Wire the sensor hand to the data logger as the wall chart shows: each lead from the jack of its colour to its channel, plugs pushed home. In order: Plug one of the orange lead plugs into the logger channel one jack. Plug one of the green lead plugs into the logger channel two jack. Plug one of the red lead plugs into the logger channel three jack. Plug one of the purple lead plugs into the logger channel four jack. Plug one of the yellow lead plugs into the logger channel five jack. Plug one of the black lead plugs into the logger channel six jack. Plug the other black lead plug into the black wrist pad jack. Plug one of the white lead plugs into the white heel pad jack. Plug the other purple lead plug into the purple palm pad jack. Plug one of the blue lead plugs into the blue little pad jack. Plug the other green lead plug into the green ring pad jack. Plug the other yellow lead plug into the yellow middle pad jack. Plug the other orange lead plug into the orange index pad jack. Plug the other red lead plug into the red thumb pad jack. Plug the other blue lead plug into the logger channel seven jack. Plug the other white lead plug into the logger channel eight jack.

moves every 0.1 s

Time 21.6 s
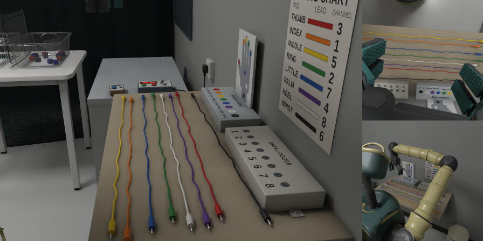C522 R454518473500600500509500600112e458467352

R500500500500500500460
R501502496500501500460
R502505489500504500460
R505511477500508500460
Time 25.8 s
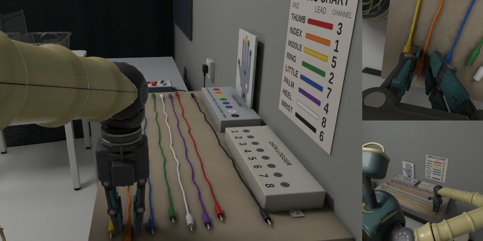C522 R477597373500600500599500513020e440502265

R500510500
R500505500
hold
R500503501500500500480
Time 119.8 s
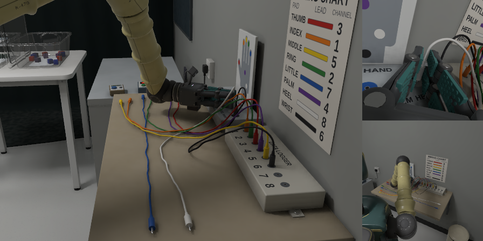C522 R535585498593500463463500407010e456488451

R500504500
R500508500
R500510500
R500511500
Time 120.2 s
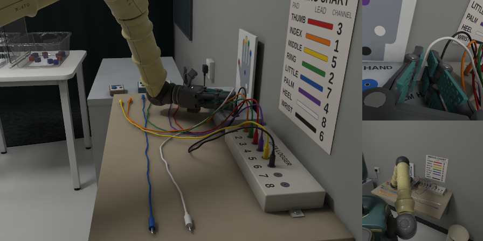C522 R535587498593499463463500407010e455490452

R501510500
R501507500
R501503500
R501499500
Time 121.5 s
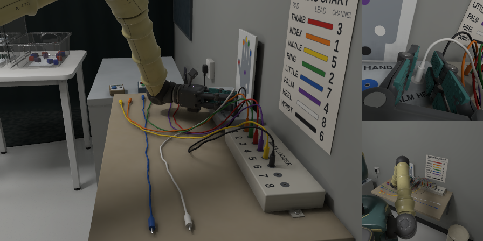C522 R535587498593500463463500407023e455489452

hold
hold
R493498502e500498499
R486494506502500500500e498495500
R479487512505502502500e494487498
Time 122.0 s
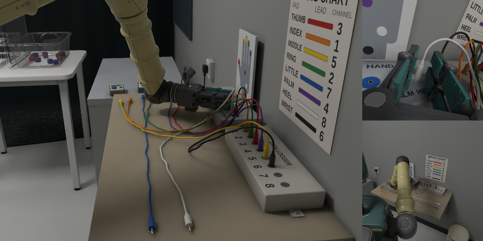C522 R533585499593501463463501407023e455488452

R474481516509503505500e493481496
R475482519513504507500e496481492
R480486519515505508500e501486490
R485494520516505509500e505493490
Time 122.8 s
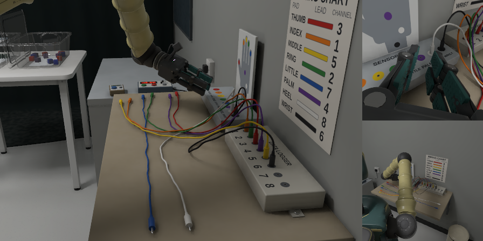C522 R516579515583539459448526419023e456481445

R486502522515505511500e509504492
R487501521514506511500
R486501521514506512500
R486501521514506512500
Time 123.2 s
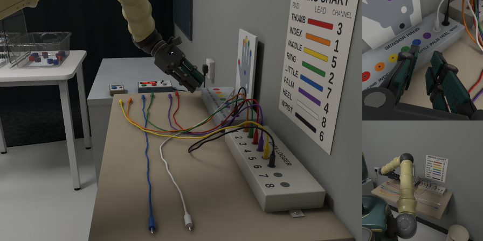C522 R510580525571560463436532430023e459483443

R486502521513507512500e510509493
R486502520513507513500e511511494
R487502520513507513500e510511495
R486501520512508512500e509513497
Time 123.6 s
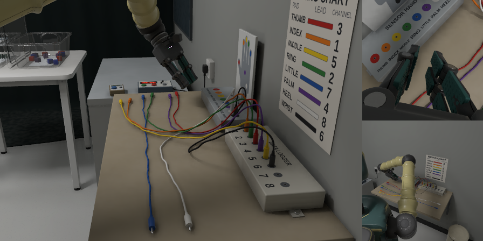C522 R504580534554579470423531444023e463487441

R486501521512509512500
R486502521512509513500
R486502520511509513500
R487501519511509513500
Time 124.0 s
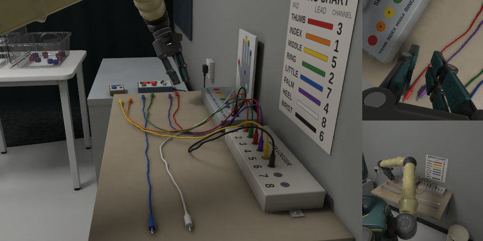C522 R497581543534591478411524460023e466492441

R487502520511510512500e508516498
R487503519511510512500e509517497
R488505517511510512500
R491511512510510512500
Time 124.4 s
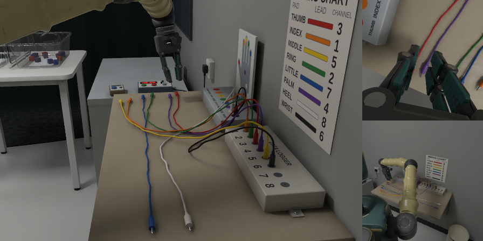C522 R492582551514598490403512477023e469499440

R495516508509510511500
R497517504507508509500
R499513501505505506500
R499507499
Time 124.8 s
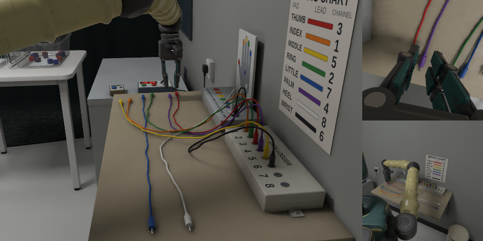C522 R490589553501600499401500489023e473505437

hold
R499500500501500500500
hold
hold
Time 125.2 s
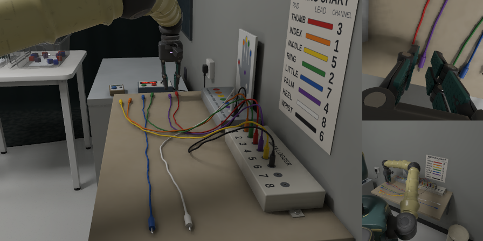C522 R490589553500600500401500490023e474505436

R499509500e502508501
R498518500
R498522500500499500500
R499519500
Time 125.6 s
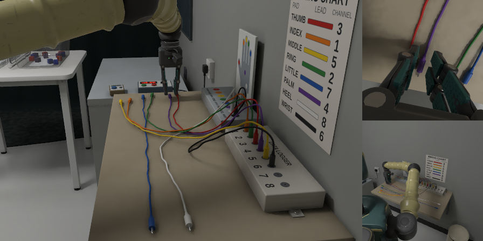C522 R490595553500600500401500489023e474509436

R498515500
R499510500
R500505500
hold
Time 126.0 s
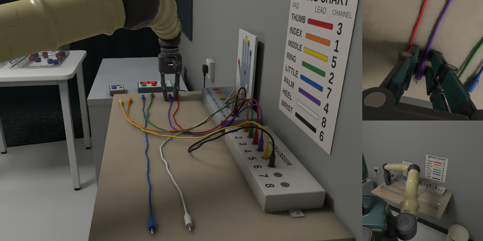C522 R489600553500600500401500489023e475511437

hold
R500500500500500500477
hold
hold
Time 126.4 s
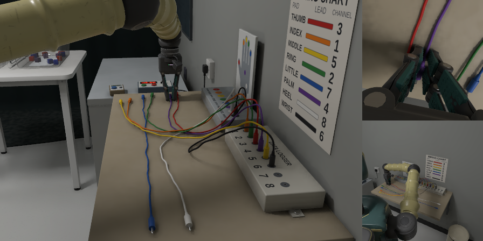C522 R489600553500600500401500489011e475511437

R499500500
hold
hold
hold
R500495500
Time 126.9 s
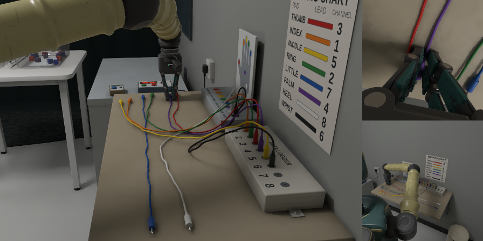C522 R489600553500600500401500489010e474511437

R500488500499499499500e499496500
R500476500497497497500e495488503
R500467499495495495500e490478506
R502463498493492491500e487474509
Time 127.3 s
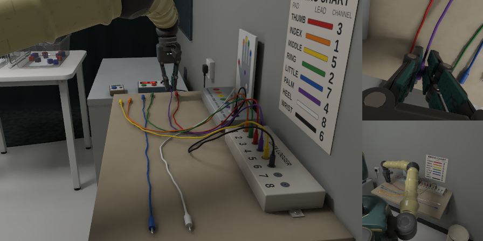C522 R489589553506600496402505483012e472505438

R505468494490490489500e485476510
R511478489489490488500e486479509
R515488485489490487500e489482505
R518493482489490487500e492485503
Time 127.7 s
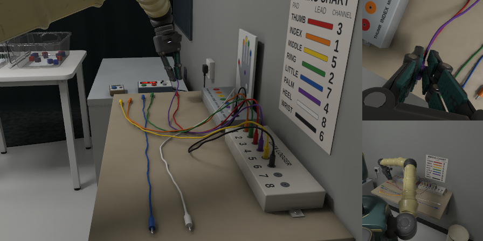C522 R495581547525595483408519466010e467496441

R519495481489490487500e493486502
R519497481489490487500e493487502
R519496481488491487500e492487502
R519496480488491486500e493488502
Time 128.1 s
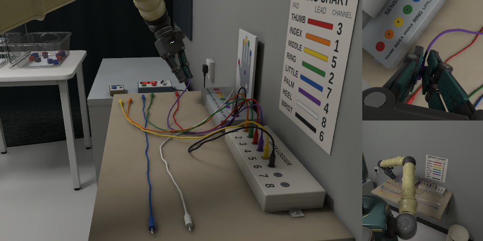C522 R503579539546585473418528450010e464490441

R519496480488491486500
R519497480487492487500
R519496480487493487500
R519495480487493487500e493491503
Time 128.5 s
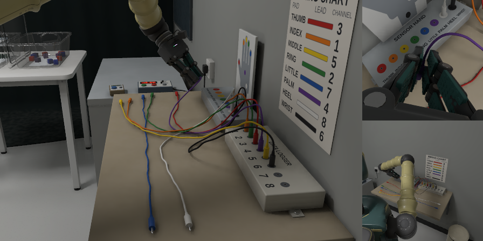C522 R511577532562571466430532437010e461485443

R520496480487493488500e495494503
R521496480486493488500e494495504
R520496480485494488500e493496505
R518495480485494488500e492496506
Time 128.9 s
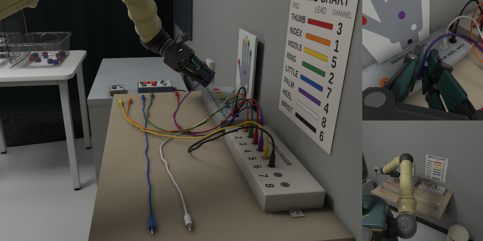C522 R521575522579548461444529422010e459483444

R518495480485495489500e493497507
R519496480485495489500e493498507
R520496480485495489500e494499507
R518497481484495490500e494501507
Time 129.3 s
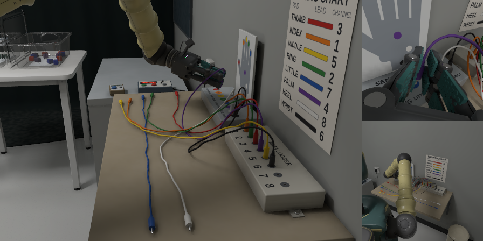C522 R529573513588525459454518413010e456482446

R517498482484495490500e495503508
R513506486484495491500e495510512
R508513492485496492500e495515515
R503516497488497494500
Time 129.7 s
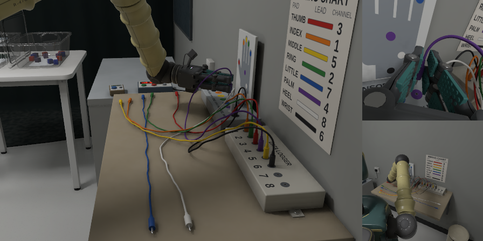C522 R534576508592506462461505408010e454485451

R500513499493498496500
R499507500497499498500
hold
hold
hold
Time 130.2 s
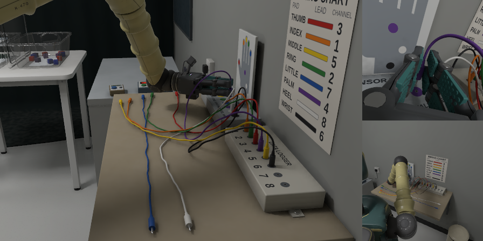C522 R534579508593500463463500407010e453489454

R499506496
R499512494
R500511496
R500507499
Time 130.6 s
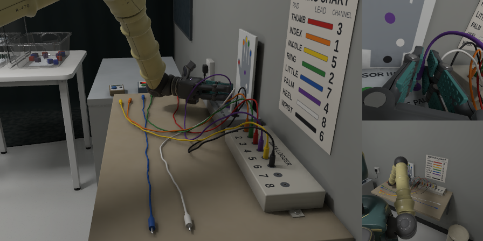C522 R534583507593500463463500407010e453491455

R499506500
R499507500e503507500
R500509500e504508500
R499511500e503508501
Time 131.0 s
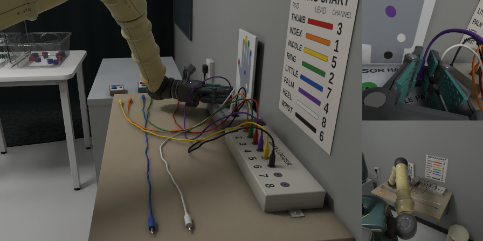C522 R534586507593500463463500407010e454493455

R499511500
R500513500
hold
hold
